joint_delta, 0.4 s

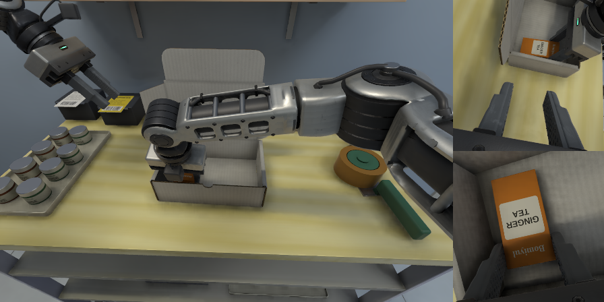R joints 92 -3 -101 82 75 -76 -86, 456 102 34, 32 3 -95, -8 -99 -6, 51. L joints 99 47 -87 60 128 -94 -77, 532 260 206, -6 -61 -79, -100 8 1, 36. Torso joints 307. Base. Head 0 41. Camera 124 0 408, 75 0 -66, 0 -100 0

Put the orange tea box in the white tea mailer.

R489498491502490507508498 B500500500
